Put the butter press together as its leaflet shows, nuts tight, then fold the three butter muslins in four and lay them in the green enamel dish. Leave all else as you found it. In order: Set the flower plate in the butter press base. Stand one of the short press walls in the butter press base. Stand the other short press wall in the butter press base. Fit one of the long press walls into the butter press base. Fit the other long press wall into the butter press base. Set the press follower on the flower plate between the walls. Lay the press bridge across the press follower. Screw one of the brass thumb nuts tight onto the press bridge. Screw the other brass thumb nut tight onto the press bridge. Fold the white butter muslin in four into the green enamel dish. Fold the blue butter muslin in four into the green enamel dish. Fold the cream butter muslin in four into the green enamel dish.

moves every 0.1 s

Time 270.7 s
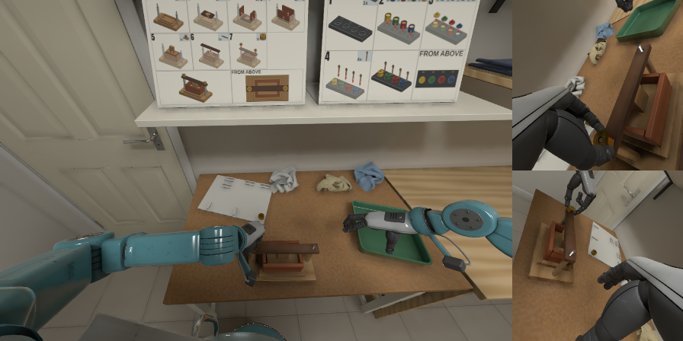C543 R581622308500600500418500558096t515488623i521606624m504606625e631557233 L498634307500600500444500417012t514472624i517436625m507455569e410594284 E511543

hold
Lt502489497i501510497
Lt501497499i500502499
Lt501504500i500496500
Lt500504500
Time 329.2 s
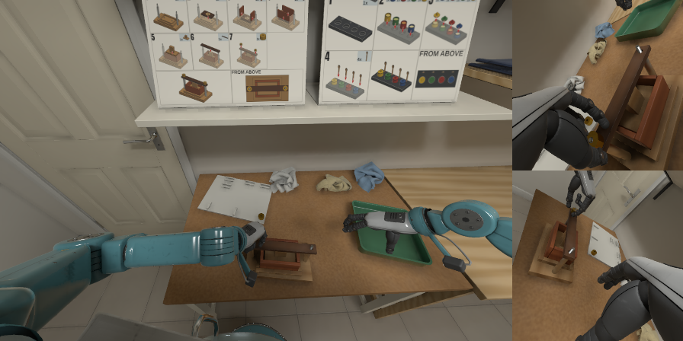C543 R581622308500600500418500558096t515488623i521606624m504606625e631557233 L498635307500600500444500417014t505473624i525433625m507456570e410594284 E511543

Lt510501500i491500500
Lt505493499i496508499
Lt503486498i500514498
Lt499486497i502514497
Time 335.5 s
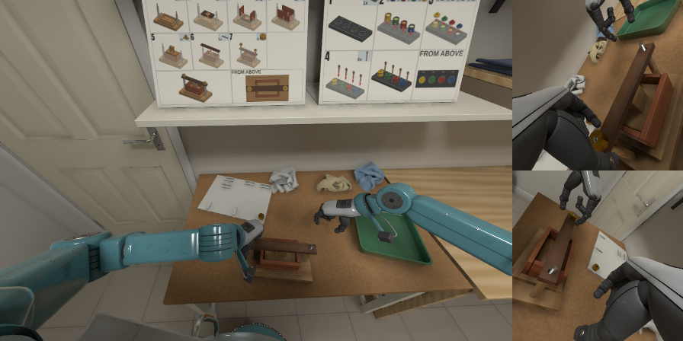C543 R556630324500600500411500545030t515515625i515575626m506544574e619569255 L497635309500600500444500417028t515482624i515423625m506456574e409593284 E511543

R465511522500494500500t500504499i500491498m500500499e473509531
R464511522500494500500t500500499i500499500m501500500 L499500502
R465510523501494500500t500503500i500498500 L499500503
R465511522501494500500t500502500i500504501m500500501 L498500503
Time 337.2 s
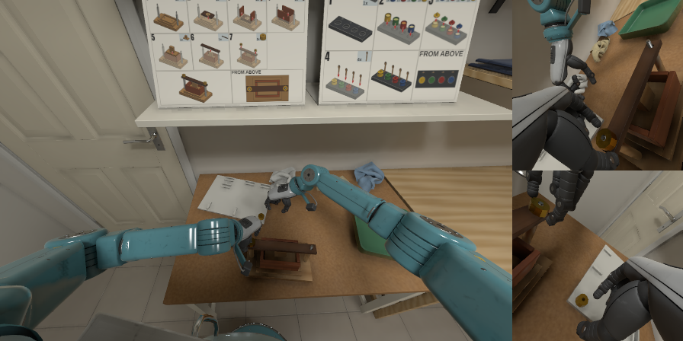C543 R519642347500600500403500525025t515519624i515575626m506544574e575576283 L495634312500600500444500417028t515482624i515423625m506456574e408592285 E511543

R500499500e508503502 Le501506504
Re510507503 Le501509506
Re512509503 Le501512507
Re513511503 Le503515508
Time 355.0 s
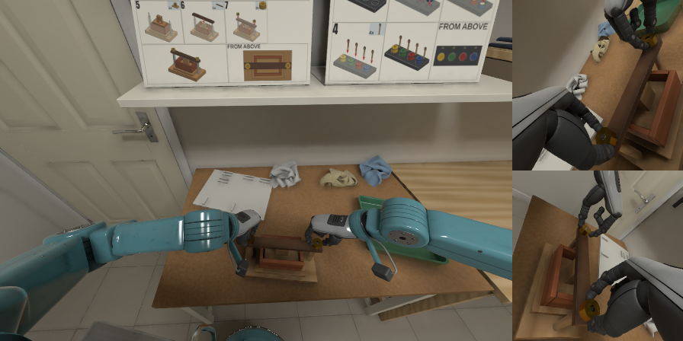C543 R543618304500600501418499558008t505531624i525562625m506545569e624559252 L494620308501600500444501417011t515471624i515437625m506455563e409589287 E511543

Rt511507498i493492497
Rt511508498i494491497 Lt506471489i505525490
Rt510510497i496490497
Ri498490497
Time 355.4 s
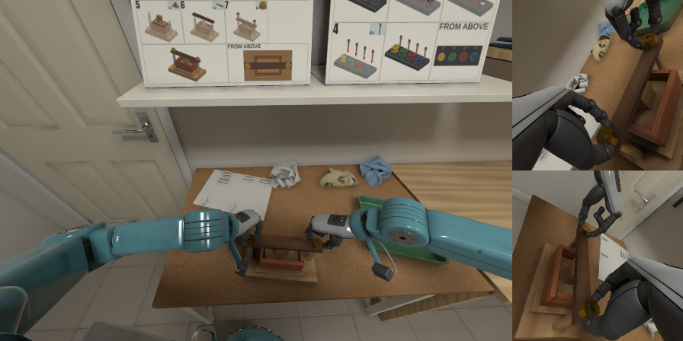C543 R543618304500600501418499558012t513528625i517564625m506545569e624559252 L494620308500600500444500417008t515471624i531441624m506455563e409589287 E511543

Rt503498500i498502500 Lt506471489i490525489
Rt501495500i499504500 Lt510472489i489522489
Rt500495500i501503500
Rt494498499i506501499 Lt516471489i496523489
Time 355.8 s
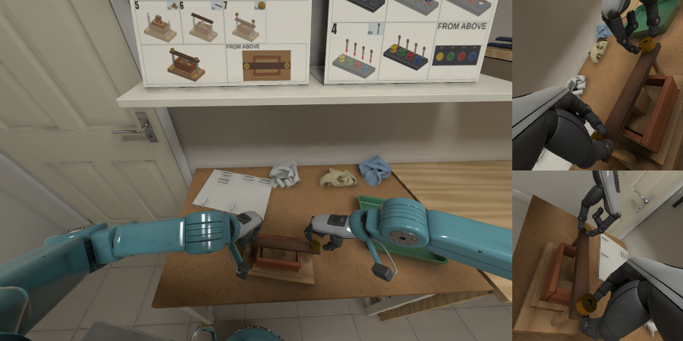C543 R543618304500600501418499558018t514524624i516568625m506545569e623559252 L495621307501600500443500418000t521459621i519449621m506455563e409590287 E511543

Rt488502500i512497500 L496505504t507474490i501519492
R499500500t485507500i514494500 L497503501t496486495i502514494
Rt489508500i511492500 L496504501
Rt497509500i503491499 L496506501t493489495i503515493
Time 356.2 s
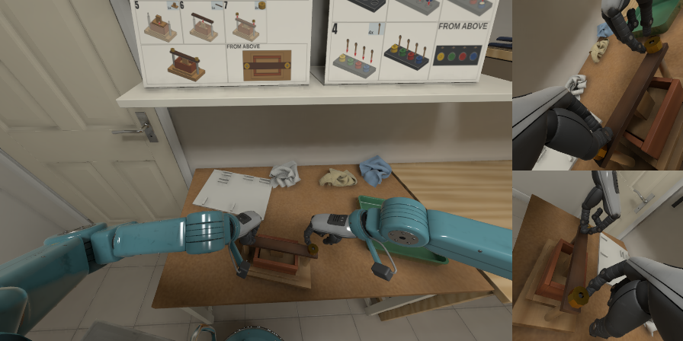C543 R543618304500600501418499558010t499530624i532565626m506545569e623559252 L495621307501600500444501417000t526453619i518451621m506455563e409590287 E511543

Rt505510499i496488497 Lt493487494i503516492
Rt508511499i492486496 Li503515493
Rt508506500i493488497
Rt506502500
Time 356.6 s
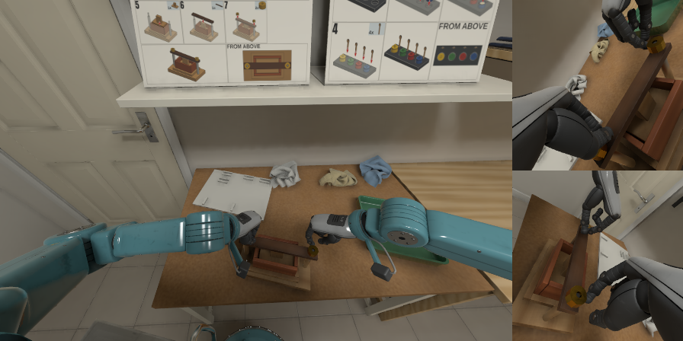C543 R543618304500600501418499558000t507540624i526555624m506545569e623559252 L495621307501600500444501417000t526453619i518452621m506455563e408590286 E511543

Rt505499500i497496498 Lt493486494i503515493
Rt504499499i497498498
Rt504499499i496500499 Li503515492
Rt505499499i496501500 Lt492485493i503516492
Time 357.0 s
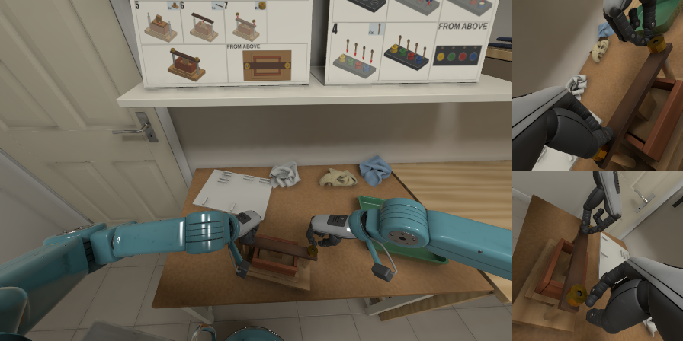C543 R543618304500600501418499558000t512539623i522553622m506545569e623559252 L495621308501600501444501417000t527453620i518453621m506455563e408590287 E511543

Rt505499499i496501500
Ri496501500
Rt503500499i496501500
Rt499488502i496511503 Lt492484493
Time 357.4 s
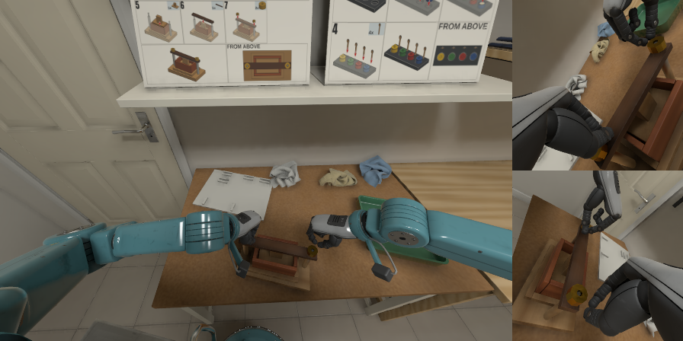C543 R543618304500600501418499558000t517538622i517555622m506545569e623559252 L495621308501600501444501417000t527453620i518454621m506455563e408590287 E511543

Rt499485502i498514503 L498506500
Rt498486502i499513502
Rt495493500i504506500 Li503516491
Rt489499500i509500500 Lt492484492
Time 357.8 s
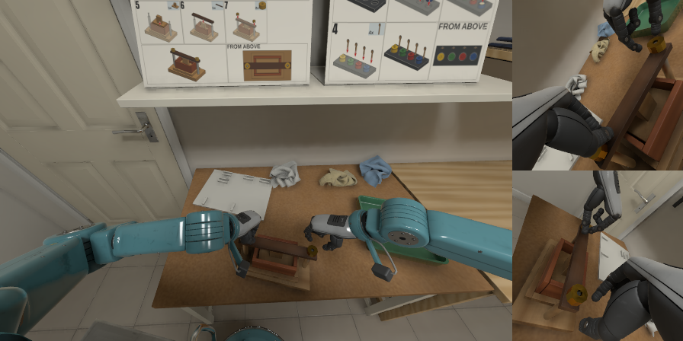C543 R543618304500600501418499558018t513524624i518568625m506545569e623559252 L494621308501600500444501417000t527452621i518453622m506455563e408590287 E511543

Rt485505500i514495500
Rt486508500i513493500
Rt494509500i507492499
Rt502510500i499491499
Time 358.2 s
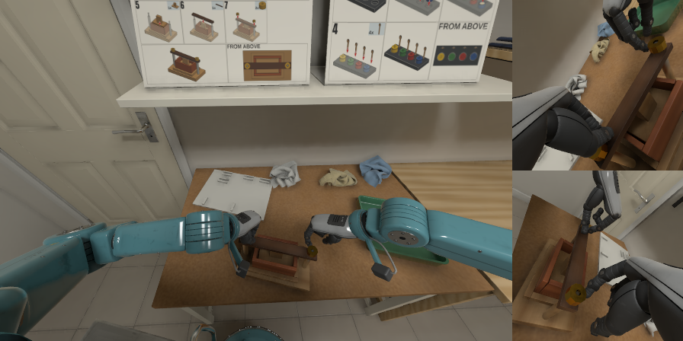C543 R543618304500600501418499558007t499532624i532562625m506545569e623559252 L495621308501600500444501417000t527452621i518453622m506455563e408590287 E511543

Rt508511499i494488497
Rt510507500i493490498
Ri495494498 L498505500
Rt505500500 L498506500
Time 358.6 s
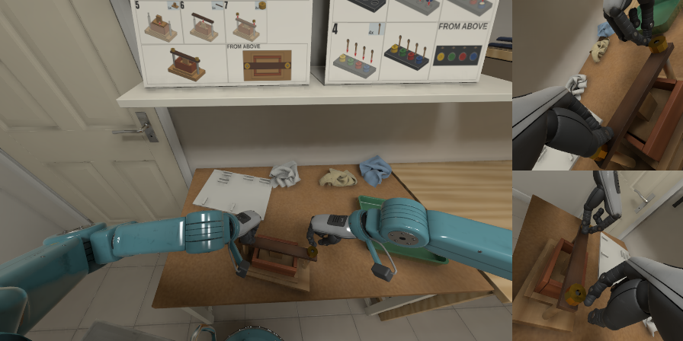C543 R543618304500600501418499558000t509540624i525552623m506545569e623559252 L494621308501600500444501417000t527452621i518453622m506455563e408590287 E511543

Rt503499499i497500499
Rt504499498i497502499
Rt504499499i496502500
Rt505499499i496502500
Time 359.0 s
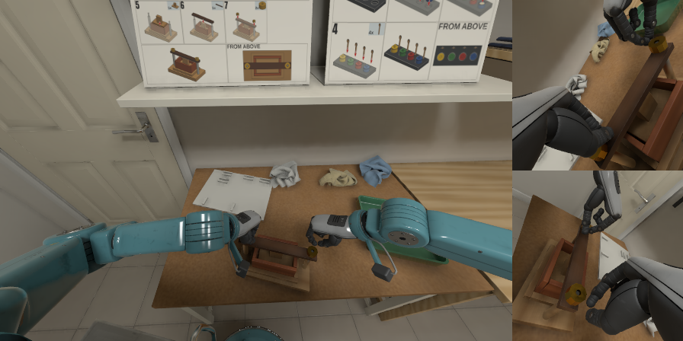C543 R543618304500600501418499558000t513539623i521553622m506545569e623559252 L494621308501600500444501417000t527452621i518453622m506455563e408590287 E511543

Rt504499499i496501500
Rt504499499i497501500
Rt499489502i496510503
Rt498487502i497513503
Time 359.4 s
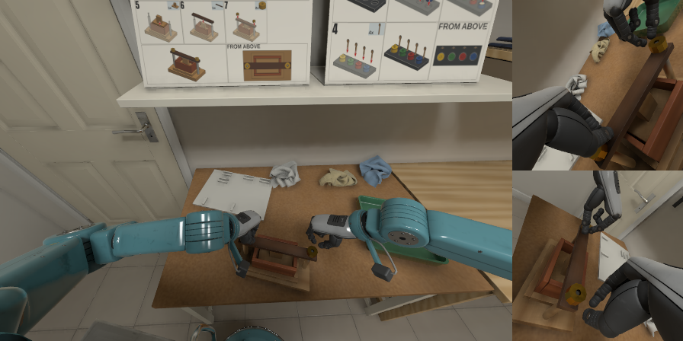C543 R543618304500600501418499558003t516534623i516559624m506545569e623559252 L494621308501600500444501417000t527452621i518453622m506455563e408590287 E511543

Rt498486502i498513502
Rt497492500i501507500
Rt492497500i507502500
Rt487503500i513497500
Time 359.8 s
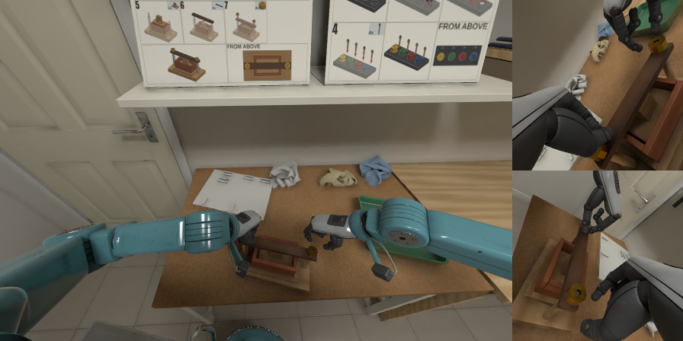C543 R543618304500600501418499558018t510524624i520568625m506545569e623559252 L494621308501600500444501417000t527452621i518453622m506455563e408590287 E511543

Rt485507500i514493500
Rt490508500i509492500
Rt499509500i502492499
Rt506511500i496490498
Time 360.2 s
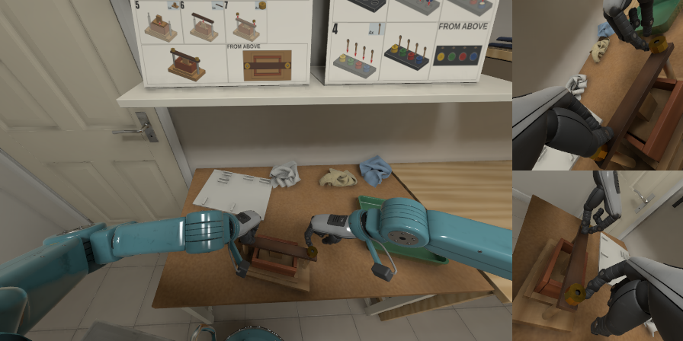C543 R543618304500600501418499558005t500533624i531560625m506545569e623559252 L494621308501600500444501417000t527452621i518453622m506455563e408590287 E511543

Rt509511499i493488497
Rt508505500i495493498
Rt506501500i497497499
Rt504499500i498501500
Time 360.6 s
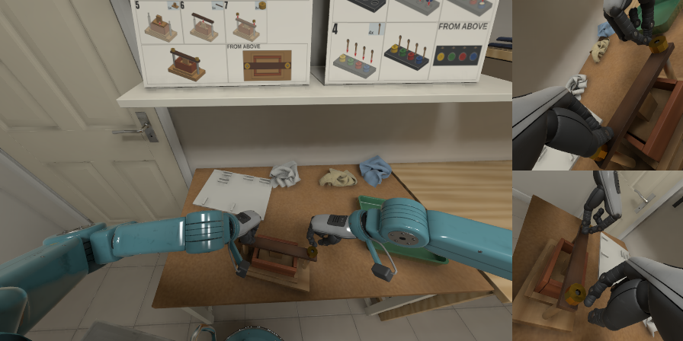C543 R543618304500600501418499558000t509540624i525551623m506545569e623559252 L494621308501600500444501417000t527452621i518453622m506455563e408590287 E511543

Rt504499499i497502500
Rt504499499i496502500
Rt505499498i496502499
Rt505499499i496501500
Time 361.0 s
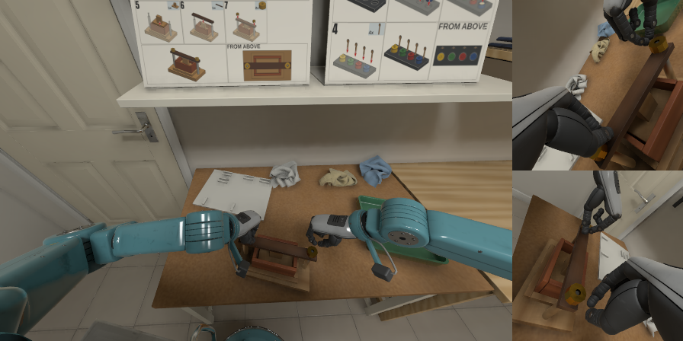C543 R543618304500600501418499558000t514539622i520554622m506545569e623559252 L494621308501600500444501417000t527452621i518453622m506455563e408590287 E511543

Rt504499499i496501500
hold
Rt499488502i497511502
Rt498485502i498514502
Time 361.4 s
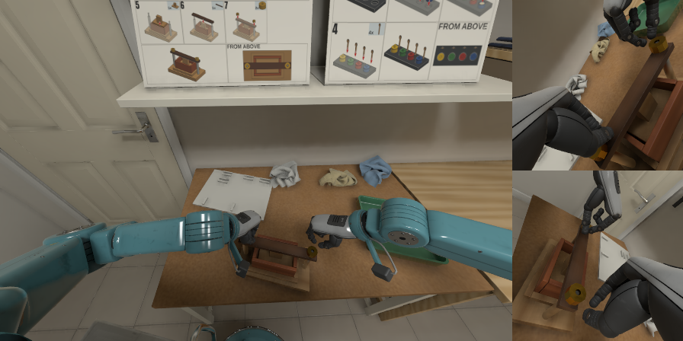C543 R543618304500600501418499558004t516533623i516560623m506545569e623559252 L494621308501600500444501417000t527452621i518453622m506455563e408590287 E511543

Rt497486502i499513502
Rt494493501i505506501
Rt488500500i511500500
Rt485506500i514494500
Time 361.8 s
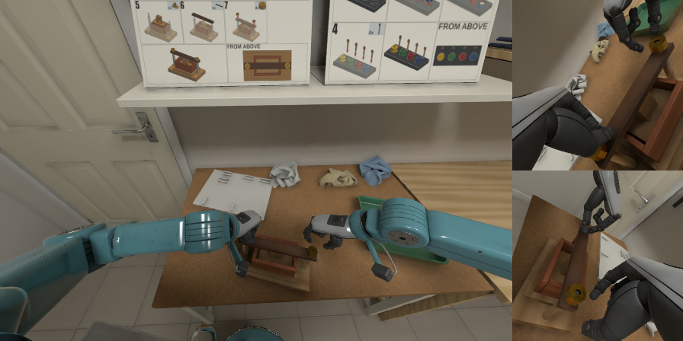C543 R543618304500600501418499558017t507524624i523568625m506545569e623559252 L494621308501600500444501417000t527452621i518453622m506455563e408590287 E511543

Rt487508500i512493500
Rt496509500i505492500
Rt504510499i498491498
Rt508511499i493488497
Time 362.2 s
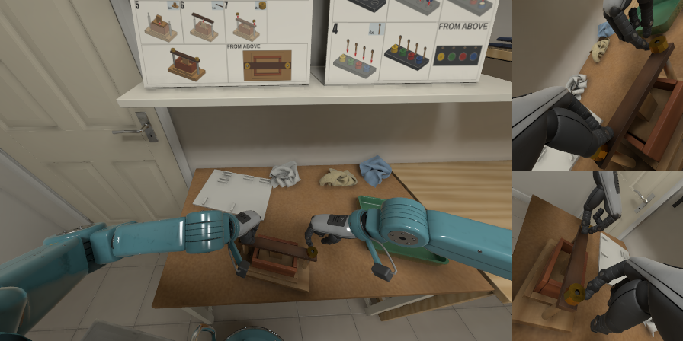C543 R543618304500600501418499558001t502535624i530558624m506545569e623559252 L494621308501600500444501417000t527452621i518453622m506455563e408590287 E511543

Rt509506500i494491498
hold
Rt505500500i498500500
Rt504499499i498501499
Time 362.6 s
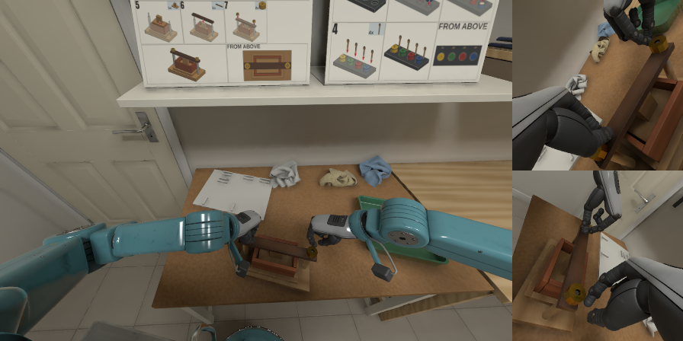C543 R543618304500600501418499558000t510540624i525552623m506545569e623559252 L494621308501600500444501417000t527452621i518453622m506455563e408590287 E511543

Rt504499498i496502499
Rt505499498i496502499
Rt505499499i496502500
Rt504499499i496501500
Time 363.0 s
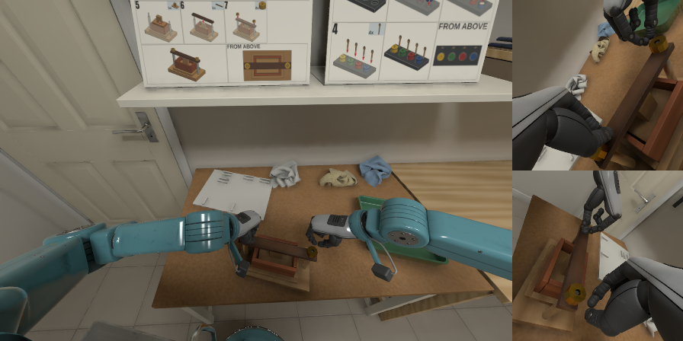C543 R543618304500600501418499558000t515539622i520554622m506545569e623559252 L494621308501600500444501417000t527452621i518453622m506455563e408590287 E511543

Rt503500500i496501501
Rt499489502i496511503
Rt498486502i497513503
Rt498486502i499513502
